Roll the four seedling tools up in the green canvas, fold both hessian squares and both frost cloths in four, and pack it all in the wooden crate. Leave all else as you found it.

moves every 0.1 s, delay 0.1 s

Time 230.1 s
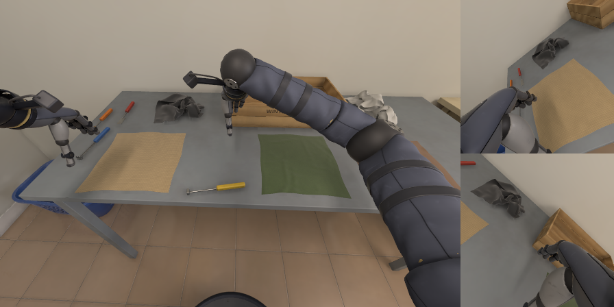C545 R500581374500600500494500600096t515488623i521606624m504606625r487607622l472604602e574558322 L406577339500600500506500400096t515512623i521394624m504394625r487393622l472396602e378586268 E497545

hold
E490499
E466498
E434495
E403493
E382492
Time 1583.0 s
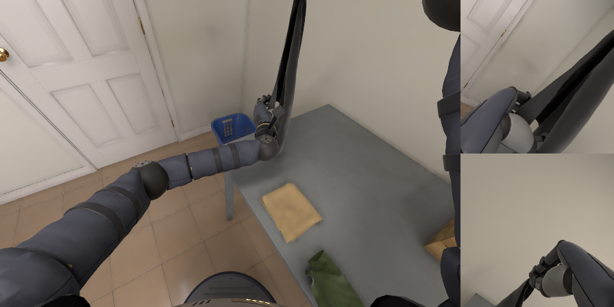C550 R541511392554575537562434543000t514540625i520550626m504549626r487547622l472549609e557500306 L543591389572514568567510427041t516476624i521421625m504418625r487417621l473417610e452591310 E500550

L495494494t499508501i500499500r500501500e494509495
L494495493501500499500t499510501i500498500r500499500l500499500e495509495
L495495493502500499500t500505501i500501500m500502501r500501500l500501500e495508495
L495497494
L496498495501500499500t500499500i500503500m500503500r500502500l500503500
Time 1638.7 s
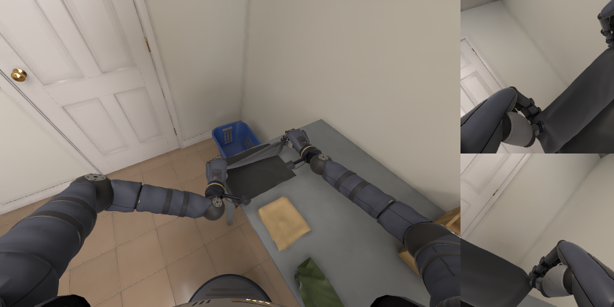C550 R561645393481576563478434572000t513540625i520550625m504550626r487547622l472549609e607607273 L494650361502572569498569428000t516456622i522444625m504445624r487449622l472447609e421597303 E500550

R508517484502500500500 L506514486503500500500
R508516485503500500500 L506513486503500500500
R508516486 L506512487502500500500
R508516486502501501500 L506512488502500500500
R507514486e473520480 L506513488503500500500e511509495
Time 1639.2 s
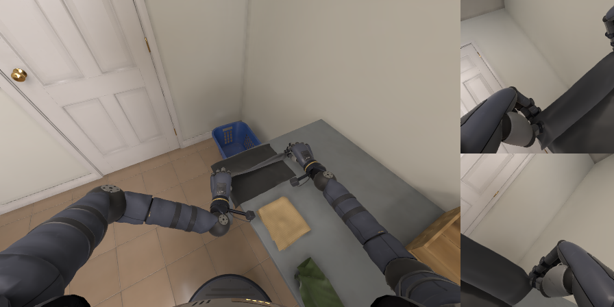C550 R566654384480573565479432570000t513540625i520549625m504550626r487547622l472549609e596620260 L498657354502569573498573431000t516456622i522444625m504445624r487449622l472447609e427604299 E500550

R507514486502500500500e475516483 L506512488503500499500
R506513487502500500500e479512487 L505511489502500500500
R506513488502500501500e483509489 L505511489502500500500
R506513489 L505511489502500500500
R506511490501500500500 L505509491
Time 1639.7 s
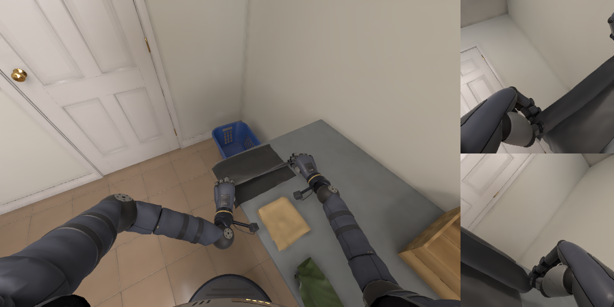C550 R570662377479570568480429567000t513540625i520549625m504550626r487547622l472549609e586626252 L501664348502565576499576435000t516456622i522444625m504445624r487449622l472447609e432609296 E500550

R506511490501500500500 L504509491501500500500
R504510491 L504508492
R504508492 L504507492
R504507493 L503505494
R503506494 L502504495
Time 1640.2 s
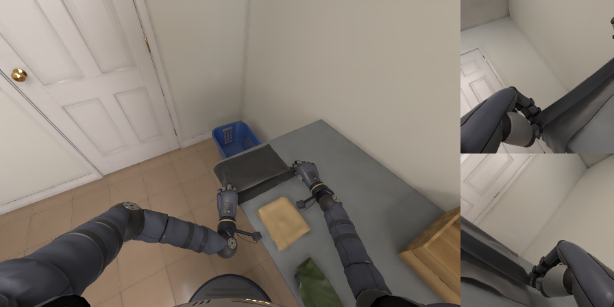C550 R573667372479570569480428567000t513540625i520549625m504550626r487547622l472549609e583628249 L504668344502564577499577436000t516456622i522444625m504445624r487449622l472447609e435612293 E500550

R502504496 L501504496
R502503497 L501503497
hold
hold
hold
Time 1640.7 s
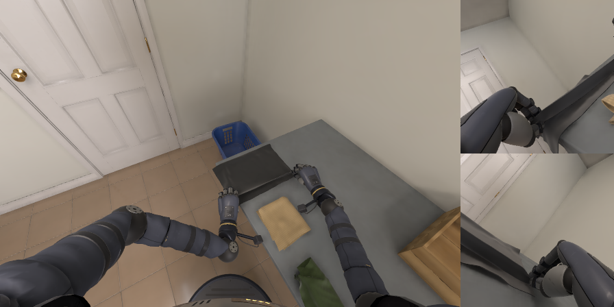C550 R574669370479570569480428567000t513540625i520549625m504550626r487547622l472549609e582628248 L505670342502564577498577436000t516456622i522444625m504445624r487449622l472447609e436613292 E500550

hold
R501500499 L501500498
R502501497 L502501496t501491497
R502501496t503515494i500493497m500497497r500502500l500502500 L502501495498500500500t501492497i499507497
R501500497498500500500t502506498i500499499m500501498r500505500l499505500 L502501495496500500500
R501499499497500499500t502495499i501510500m500509499r499514501l499510500 L502501497494500500500t501497499i499505498m500501500r500498500l500498500
R500498500497500498500t502500500i500507501m500504500r500506500l500505500 L501500498493500500500t500506502i500499500m500497501r500493500l500494500
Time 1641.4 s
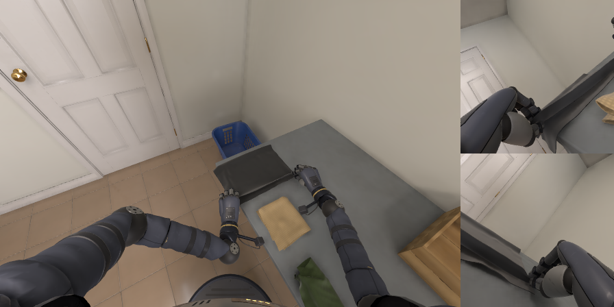C550 R574669369479571567480430568000t513539625i521549625m504552625r487551622l472552609e585627247 L506670340502567574499574433000t515455622i521444625m504445624r487449622l472447609e436613292 E500550

R500497500496500499500t502492500i500514499m500510500r501508499l500508500 L501499497492500500500t500513502i500494500m500493501r500489500l500490500
R500497500496500499500t501496500i500506499m500504500r501503499l501505500 L501499497492500501500t500512502i500495500m500495500r500492500l500494500
R500497500496500499500t500491500i500508500m500508500r500509500l501508500 L501499498492500501500t500512501i500492500m500492500r500492500l500492500
R499497500495500499500t500496500i500502500m500503500r500504500 L502500497492500500500t500505500i500496500m500496500r500496500
R499497500493500498500t500493500i500506500m500507500r500507500l500508500 L502500495492500500500t500507500i500493500m500493500r500493500l501492500
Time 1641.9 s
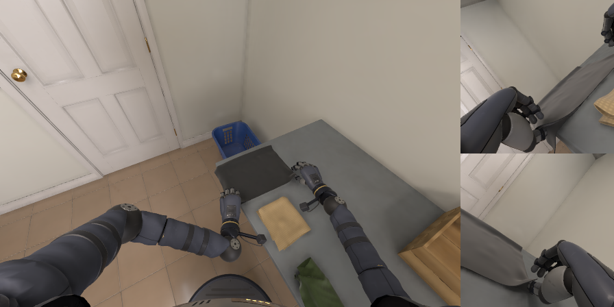C550 R574668369481577562478436573017t515531625i521564625m504563625r487563622l473564609e595623247 L506670338502578563498563422019t515470624i521437625m504436625r487436622l472435609e433612293 E500550

R499498499490500497500t500498500i500501500m500502500r500502500l500503500 L502500493492500500500t500502500i500497500m500497500r500497500l501497500
R499498497489499497500t500493500i500506500m500506500r500507500l500507500 L503501493492500500500t500507500i500493500m500493500r500493500l500493500
R501499496490500497500 L503501493492500500500
R502501495490500497500t500495500i500505500m500505500r500505500l500505500 L503501493493500500500t500506500i500495500m500495500r500495500l500494500
R502501493490500497500t500497500 L503501491494500500500
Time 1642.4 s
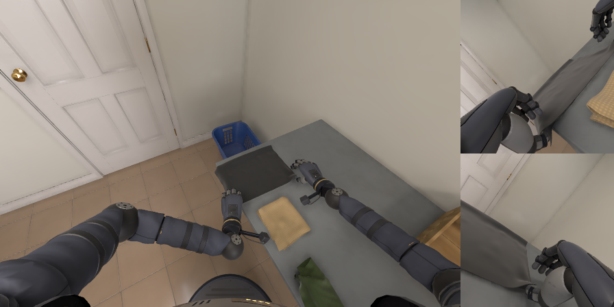C550 R574667368485586549475449582031t515524625i521570625m504570625r487571621l473573609e616605258 L507671334502586551498551414034t515477624i521429625m504429625r487428622l472426610e432611293 E500550

R503501491491500497500i500502500m500502500l500502500 L504501490495500500500i500498500m500498500r500498500
R503502491492499498500r500501500 L505501489496500500500
R503501491493499498500t500499500 L505500488497500500500t500502500i500499500m500499500r500499500l500499500
R502500491493500498500 L505500488497500500500
R501497491495501498500t500498500i500502500m500502500r500502500l500502500 L504499490497501500500i500499500m500499500r500499500l500498500
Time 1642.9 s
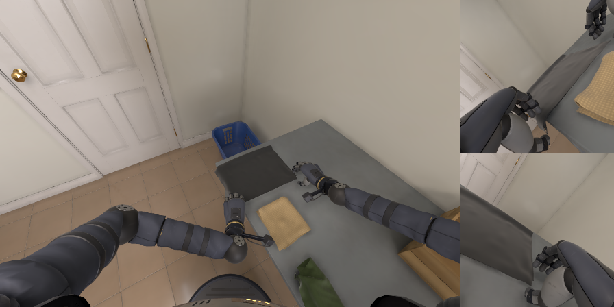C550 R576668363490593535473464589037t515521624i521573625m504573625r487573622l473575609e625589268 L510672328502590543498543410040t515481624i521426625m504425625r487425622l473423610e432612292 E500550

R500490491498502499500 L500495492499502500500
R500484491501503501500t500498500i500502500m500502500r500502500l500502500 L497492494501503500500t500501500i500498500m500498500r500498500e494495505
R499481492503504501500 L496490495501504500500
R499482493503504501500t500498500i500502500m500502500r500502500l500502500 L497490495501503500500t500501500l500499500
R499483493502503500500 L497491495501503500500
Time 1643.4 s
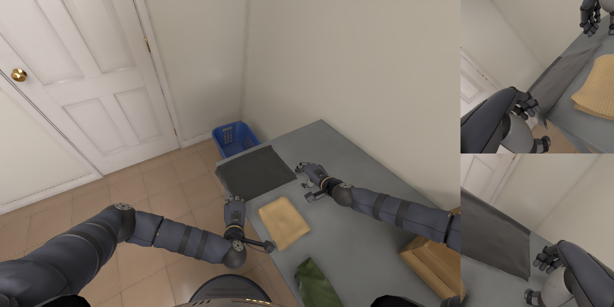C550 R577661358492594534478466591041t515519624i521575625m504575625r487576622l473578609e629582266 L510668324504591542494542410044t515482624i521423625m504423625r487423622l473421610e430611293 E500550

R499485494502503500500t500498500r500502500 L497493496501503500500t500501500
R499489496i500501500m500501500l500501500 L498495498501502500500
R499493497501501501500 L498496499501501500500
L499498499
R501500500500501500500
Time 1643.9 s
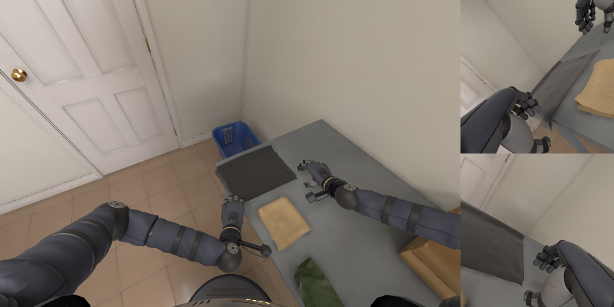C550 R576655355493593537482463591045t514517624i521577625m504577625r487578621l472580609e631579263 L509665322505590544490544411045t515483624i521423625m504423625r487423622l473421610e427610293 E500550

R500500500
hold
R497498498 L498499501500501500500i500499500m500499500r500499500l500499500
R491494493501501500500 L494497504501503500500
R483490487t501499500i500501500m500501500r500501500l500501500 L489495508501504500500t500501500i500499500r500498500
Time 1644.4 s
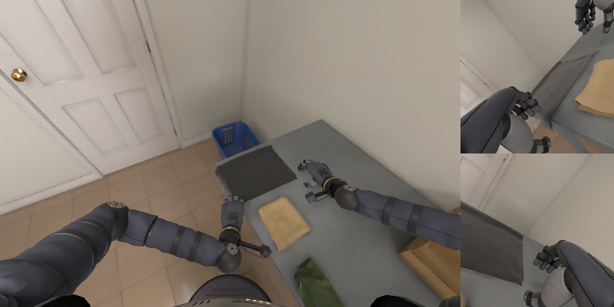C550 R576654354493593537483463591045t514517624i521577625m504577625r487578621l472580609e631579263 L508665322506590544489544411046t515483624i521423625m503423625r487422622l472420610e425609294 E500550

R475487481501502500500e500499500 L484494510501505500500
R470486478502503500500t500498500i500502500m500501500r500501500l500502500e499502501 L481494512502506499500t500502500i500499500m501499500l500499500
R469487478502503500500i500501500m500501500r500501500 L481494513502507499500
R470490477502503500500t500498500i500501500m500501500r500502500 L481494514502507500500t500502500i500498500m500498500r500499500l500498500e476481505
R471492478502503500500i500501500m500501500r500501500 L482495514502507500500e478481504
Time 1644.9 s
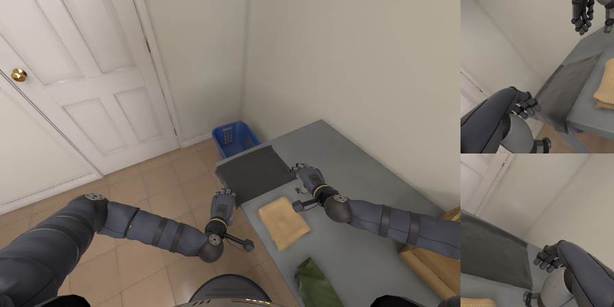C550 R563648345495592540487460591048t515515624i521579625m504579625r487579621l472582610e631581263 L500662328511588546481547414048t515485624i521422625m504421625r487421622l472419610e415602296 E500550

R471495479502503501500i500502500m500502500r500501500l500501500 L484497514502507499500t500502500i500498500r500498500e479483502
R471497479502503500500t500499500r500501500 L484499514502506499500m500499500e481484500
R471499479502503500500t500498500r500502500l500502500 L484499514502506499500i500499500m500499500l500498500e483485499
R470501480503503500500i500501500 L485500514502506499500m500499500e484487499
R470503481503503500500i500501500m500501500 L486501514502506499500t500501500i500499500m500498500r500499500e485488498
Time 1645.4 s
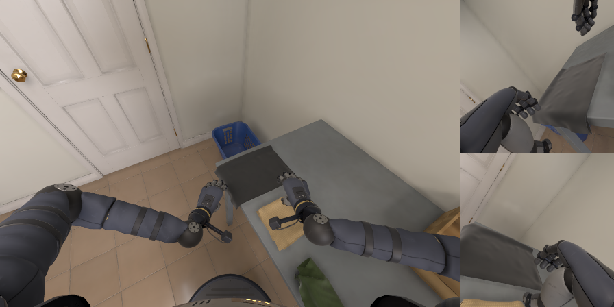C550 R545645332497590544494455589053t515513624i521581625m504581625r487581621l472584610e623595265 L491660337518586547470551419053t515487624i521419625m504419625r487419622l472416610e402592296 E500550

R470504482503503500500t500499500r500501500 L486501514502506499500e486488498
R470506484503503500500t500499500i500502500m500502500r500501500l500501500 L485501514502506499500t500502500i500498500r500498500l500499500
R469508485503503500500t500499500r500501500 L486502514502506499500
R468510485503503500500t500498500m500502500r500502500l500502500 L487502515502506499500t500502500i500498500m500499500r500498500l500499500
R468512486503503500500i500501500e466527500 L487503514502506499500
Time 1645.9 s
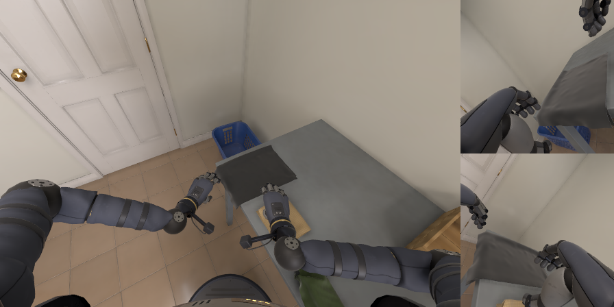C550 R530647323499587549498451587056t515512624i521583625m504583625r487583621l472585610e611608265 L484661344524584548462554425056t515489624i521418625m504418625r487417622l472415610e397587295 E500550

R468514487504503500500t500498500i500501500r500502500e465524500 L487504514502506499500t500502500i500498500m500498500r501498500l500499500
R468515488504503500500i500501500m500501500e464523497 L488505514502506499500
R469517489504503500500i500502500m500501500l500501500e464521495 L488505513502505499500m500498500r500499500l500498500
R471517490504503500500t500499500e466517495 L489506511501505499500
R475515491503502500500m500501500r500501500 L491505510501504499500t501501500r500499500
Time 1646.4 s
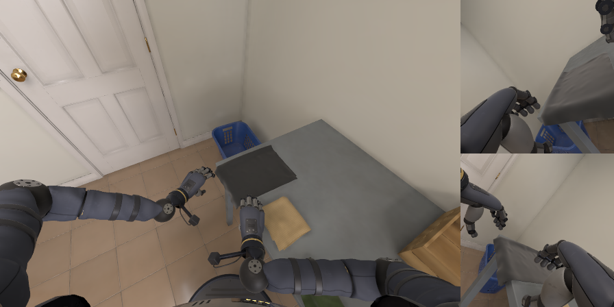C550 R511656316503583556504444583060t515509624i521585625m504584625r487585621l472587609e587623263 L476664352532582548454558432060t514491624i521415625m504415625r488415622l472412610e393585293 E500550

R482512494502502500500 L493504508501503499500
R489509496 L496503505500502499500
R495505498
hold
hold
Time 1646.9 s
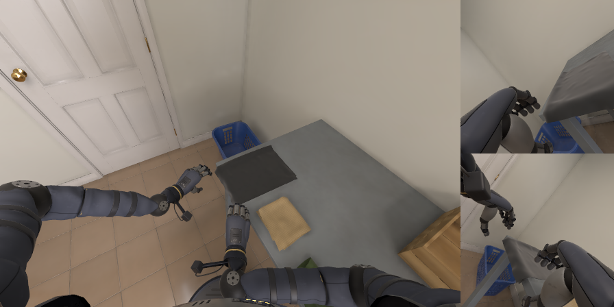C550 R504661313505581558506442581061t515509625i521585625m504585625r487586621l472588609e581626261 L474665355535581547452559435061t515491624i521415625m504415625r488414622l472412610e394585293 E500550

hold
hold
R501504505501500500500t500499500m500501500l501501500 L504503506501500500500i500499500
R502508511t500498500i500501500r500501500 L509505513502500499500t500501500i500498500m500499500r500499500l500499500
R503512517502500500500 L514508519502500498500
R503516521502500500500i500502500m500502500r500502500l500501500 L516510523502500498500t500502500m500498500r500498500l501499500e525511513
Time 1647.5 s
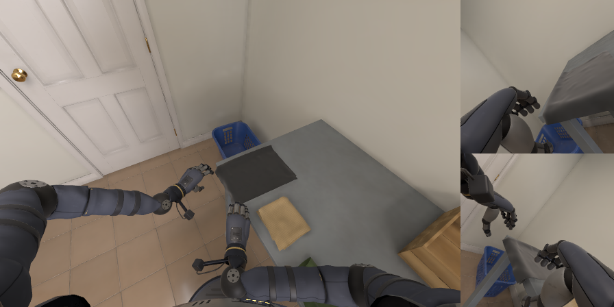C550 R504664317504580559506441580063t515508625i521586625m504586625r487586621l473589609e580626263 L477667359536580549453560436063t515492624i521414625m504414625r488414622l472411609e398588296 E500550

R504517522502500500500 L517511525503500498500r500499500
R504516521503500500500t500498500i500502500r500502500l500502499 L517510525503500498500t500502500i500498500m500498500r500498500l500498499
R504515519504500499500e496499509 L515511519503500498500r500499500
R505514516505500499500t500498500i500502500m500502500r500502500e495499509 L512512513504500498500t500502500i500498500m500498500r500498500
R505513515506500500500 L510513510505499497500
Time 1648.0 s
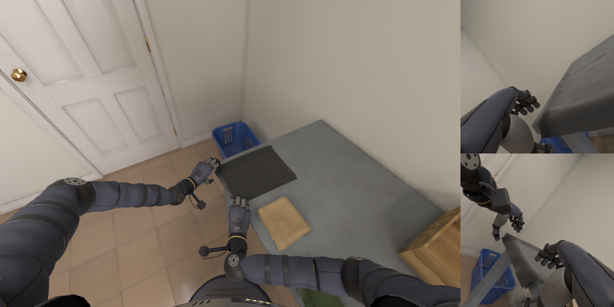C550 R506672328505577563506436577066t515506625i521588625m504587625r487588621l473588610e578625266 L485672371539576552455565439067t515494624i521412625m504412625r488412622l472410609e411594300 E500550

R505512515506500500500l499504499 L509512508506499496500l501501500
R505510514504500500500 L508509507504500497500
R503506514502500500500 L506506507502500499500l500501501
R501503514501500500500 L505503507
R501501513 L504501506l500499500
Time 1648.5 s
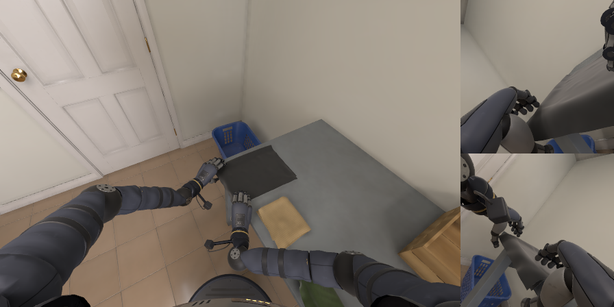C550 R508678337505571570506430571069t515505625i521589625m504589625r487590621l472591609e575625269 L490678376543569558459572444069t515495624i522411625m504411625r488410622l473410609e424601300 E500550

R501500508 L503500503
hold
Ll500499500
hold
R500500500i500499500r500497500l500497501 Lt500499500i499501500m500501500r500501500l500501500
R499499504t501505500i500496500m501498500r500493500l500494501 L500499502
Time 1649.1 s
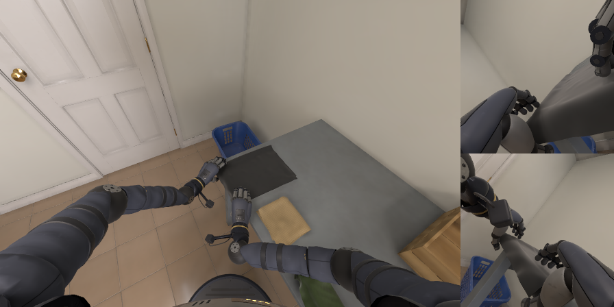C550 R509678340505571570506430571069t515505625i521589625m504589625r487590621l472591609e575624270 L491678378543570558459572444069t515495624i522411625m504411625r488410622l473409609e425602301 E500550

R498498507t500503500m500497500r500497500l500497500 L500498503t500496500i500504500m500504500r500504500l499502500
R497496506t500503500m500498500r500496500l500497500 L499495501t500495500m500501500r500504500l499500500
R496494503t500509500i500495500m500496500r500496500l500497500 L498494499t500489500i500506500m500502500r500506500l499502499
R496493500t500504500m500495500r500497500l500498500 L496493498t500496500m500505500l499499499
R496493499t500504500i500495500m500495500r500496500l500496500 L496494498t500495500i500506500r500505500l500500499
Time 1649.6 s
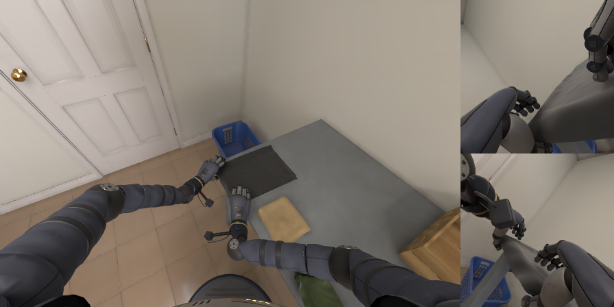C550 R507676342505571570505430571056t515513625i521583625m504585625r487582621l473584610e574624271 L490676378543570558459572444056t515487624i521417625m504414625r488417622l473416610e423600301 E500550

R497494498t500502500i500496500m500495500 L495495497m500505500r500504500l500502499
R497495496t500504500i500495500m500495500r500495500l500496500 L496495496t500496500i500505500m500505500r500505500l500504500
R498496496i500495500m500495500r500496500l500496500 L496496497t500497500i500504500m500505500r500505500l500504500
R498496496t500504500i500495500m500495500r500495500l500496500 L496496497t500496500i500504500m500505500r500505500l500505500
R498496496t500504500i500495500m500495500r500495500l500496500 L498496497i500504500m500505500r500505500
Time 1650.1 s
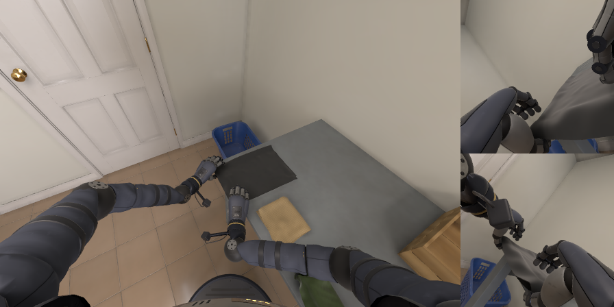C550 R506673341505571570506430571044t515517625i521575625m504577625r487576622l472578609e574624271 L488673376543570558459572444044t515483624i521425625m504423625r488424622l473420609e418598301 E500550

R499497497t500504500i500495500m500495500r500495500l500496500 L498497497t500497500i500504500m500505500r500505500l500504500
R501498498t500505500i500496500m500495500r500495500l500496500 L499498498t500497500i500504500m500505500r500505500l500505500
R502499499t500505500i500496500m500495500r500495500l500496500 L501499500t500493500i500504500m500504500r500505500
R503499499t500505500i500496500m500495500r500495500l500495500 L502499500t500496500i500504500m500504500r500505500l500505500
R504500499t500505500i500496500m500495500r500495500l500495500 L502499500t500493500i500504500m500504500r500505500l500505500
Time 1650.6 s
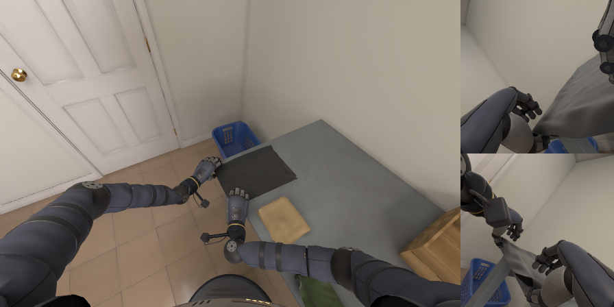C550 R506672339505571570505430571031t515523625i521569625m504569625r487569622l472572609e575624271 L488672375543570558459572444033t515478624i521430625m504430625r488431622l473427609e417598300 E500550

R503500499t500505500i500496500m500495500r500495500l500495500 L501499499t500497500i500504500m500504500r500505500l500505500
R501500498499500500500t500505500i500495500m500495500r500495500l500494500e502498503 L501500499499500500500t500493500i500504500m500504500r500505500l500505500
R500500498498500500500t500505500i500495500m500495500r500495500l500494500 L500500499498500501500t500496500i500504500m500504500r500505500l500505500
R500500499497500500500t500506500i500495500m500495500r500495500l500494500 L500500499498500502500t500496500i500504500m500505500r500505500l500505500
Rt499506500i500495500m500495500r500496500l500495500 Lt499496500i500504500m500505500r500505500l500505500
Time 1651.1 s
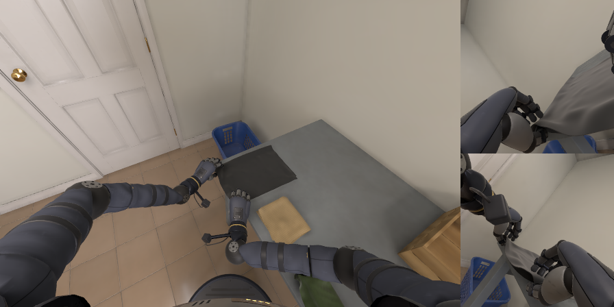C550 R507672339505572569506431572016t516530625i521562625m504561625r487561622l472563609e576624271 L488672375542571557458571443018t516469624i521437625m504436625r488439622l472435609e416597300 E500550

R501500499498500500500t499506500i500495500m500495500r500495500l500494500 L500500499499500501500i500504500m500505500r500505500l500505500
Rt500506500i500495500m500495500r500495500l500494500 Lt500496500i500504500m500505500r500505500l500505500
R500500499t500506500i500495500m500495500r500495500l501494500 L499500499499500500500t500496500i500504500m500505500r500505500l500505500
Rt500506500i500494500m500495500r500495500l501494500 Lt500496500i500505500m500505500r500506500l500506500
Rt500508499i500493499m500494499r500494500l500495500 Lt500495500i500505500m500505500r500506500l500506500
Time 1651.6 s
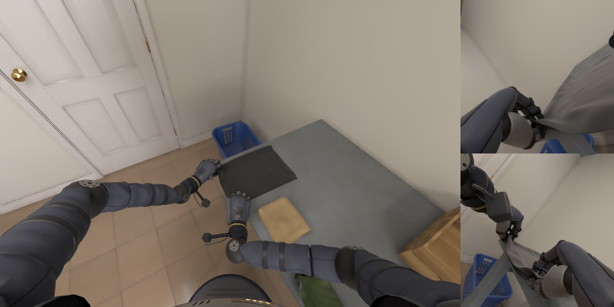C550 R507672338505574567506433574001t515538625i521555626m504554626r487553622l472554610e577624271 L488672375541573555457569441005t515464624i521443625m504444625r488447622l472443609e415596300 E500550

Ri500492498m500493499 Lt500495500i500505500m500505500l500506500
Rt501514496i499492497m500496498 Lt500495500i500505500m500505500
Rt502522492i498488495m501494496 Lt500493499i500507498m500506499
Rt502529489i498485494m501492495 Li500505499m500502499
Lt501486495i499507497m501505497
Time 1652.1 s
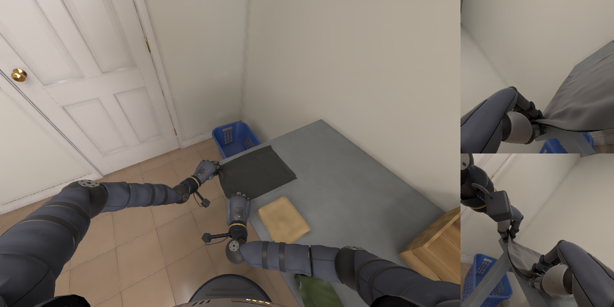C550 R507672338505574567506433574000t515538626i522554626m503552627r487547622l472549610e577624271 L488672374541573555457569441000t515462626i521448626m503449627r488453622l472450609e415596301 E500550

Rt502527490m501491496 Lt502479492i498511496m501506496
Lt503475490i498514495m501508496
hold
hold
hold
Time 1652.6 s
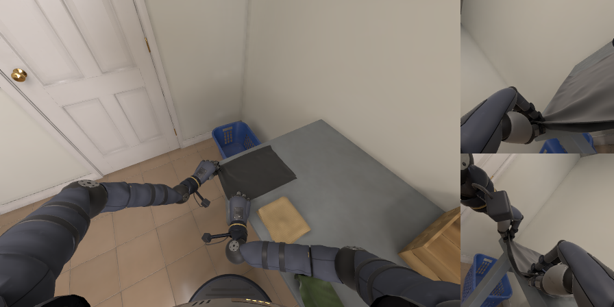C550 R507672338505574567506433574000t515539626i524553626m504553627r487547622l472549610e577624271 L488672374541573555457569441000t514461625i520449626m504450626r488453622l472451609e415596301 E500550

R500496500 L500496501500500501500
R500491500 L499491501499500501500
R501486500 L499485501e490488503
R501481500 L499481500e489486504
R501477500499500500500 L500477500499500501500
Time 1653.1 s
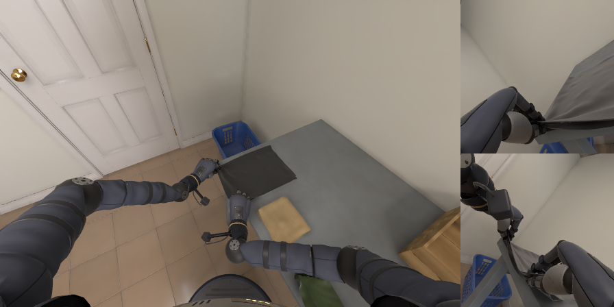C550 R507667338505574567506433574000t515539626i524553626m504553627r487547622l472549610e579623271 L487667375540573555457568441000t514461625i520449626m504450626r488453622l472451609e411592302 E500550

R501474500 L501474500
R502471500498500500500 L502471501499500501500
R503468500497499501500e511493507 L503468501499500501500
R503466501497500500500e510492509 L504466500499501501500e488478504
R503465501496500500500e506493509 L503465500498501501500e489475505
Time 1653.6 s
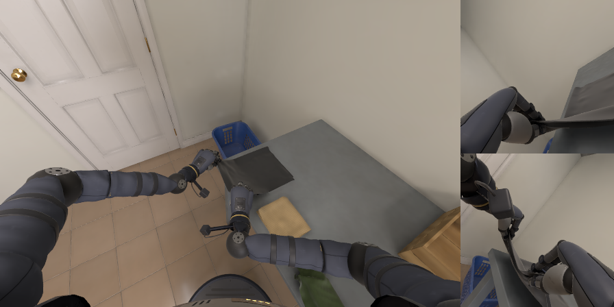C550 R508651338505577564506436577000t515539626i524553626m504553627r487547622l472549610e584620274 L488652375539575553455566439000t514461625i520449626m504450626r488453622l472451609e403582303 E500550

R502465500496500500500e504495508 L501465500498500501500e489474504
R500464499497501500500e500496509 L500464499498500501500e489473504
R499463498497502500500e495497510 L499463498498500501500e490470503
R497462498497502500500e491497511 L498462498498500502500e491467503
R497462498496502500500e487497512 L497462498498500502500e491466502
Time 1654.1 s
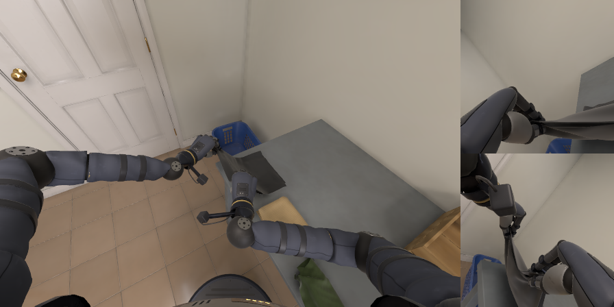C550 R508631338505581558507441581000t515539626i524553626m504553627r487547622l472549610e583617280 L488632374537578550454562437000t514461625i520449626m504450626r488453622l472451609e397566305 E500550

R496462498496503501500e484497514 L497462497497500501500e492465501
R496463497497503500500e480499511 L497463497498500501500e493465499
R495465497498502500500e476504504 L496464497498501502500
R494465497498502500500e473503506 L494465497
R493465496497502500500e471497514 L493465496498500501500
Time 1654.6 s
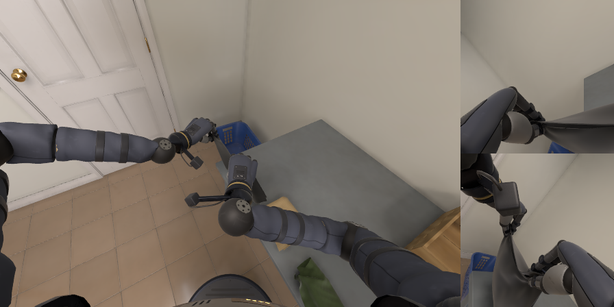C550 R506613336507584553511446584000t515539626i524553626m504553627r487547622l472549610e575617284 L487613373535581547452559435000t514461625i520449626m504450626r488453622l472451609e394550304 E500550

R491466495497502500500e469495514 L491467496
R490469495e466498508 L490469496499500501500
R489473495499501500500e463504497 L490473494
R489477494e461507489 L489477494
R489483494e467505489 L489482494
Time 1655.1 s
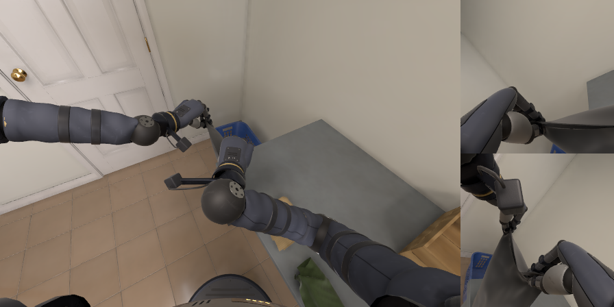C550 R501594333508587549513450586000t515539626i524553626m504553627r487547622l472549610e552618286 L481594370534582545451557434000t514461625i520449626m504450626r488453622l472451609e388533297 E500550

R490488494e474502491 L490487495
R492492496e482501494 L492492496
R494495497e488500496 L494496497
hold
hold
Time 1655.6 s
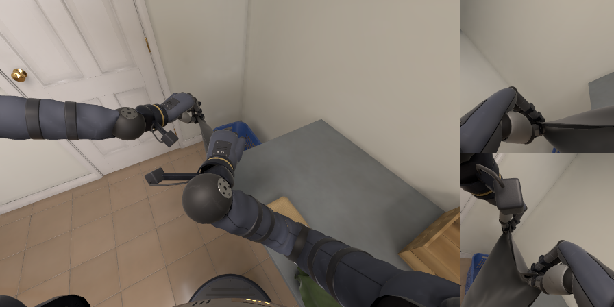C550 R497589331508587549514450586000t515539626i524553626m504553627r487547622l472549610e543618283 L477589367534582545451557434000t514461625i520449626m504450626r488453622l472451609e385530293 E500550

hold
L500500500
hold
hold
hold
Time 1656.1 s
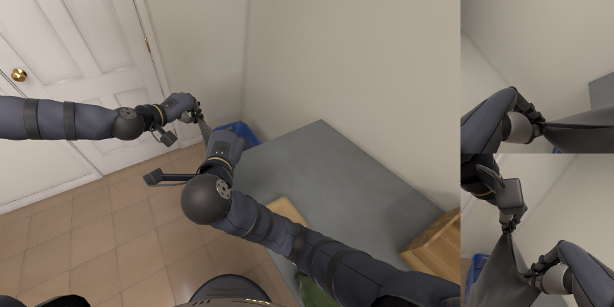C550 R496589331508587549514450585000t515539626i524553626m504553627r487547622l472549610e543618283 L476589367534582545451557434000t514461625i520449626m504450626r488453622l472451609e385530292 E500550

hold
hold
hold
hold
hold
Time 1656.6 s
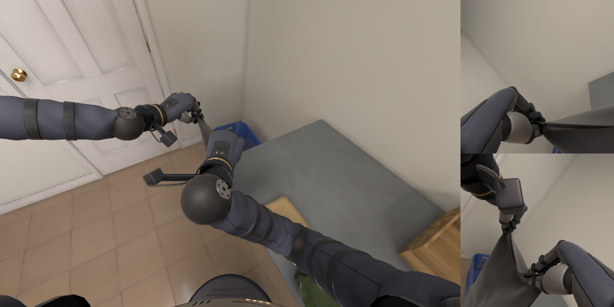C550 R496589331508587549514450585000t515539626i524553626m504553627r487547622l472549610e543618283 L476589367534582545451557434000t514461625i520449626m504450626r488453622l472451609e385530292 E500550

hold
hold
hold
hold
hold
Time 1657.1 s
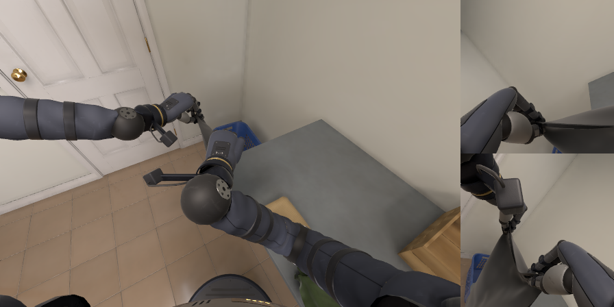C550 R496589331508587549514450585000t515539626i524553626m504553627r487547622l472549610e543618283 L476589367534582545451557434000t514461625i520449626m504450626r488453622l472451609e385530292 E500550

hold
hold
hold
hold
hold
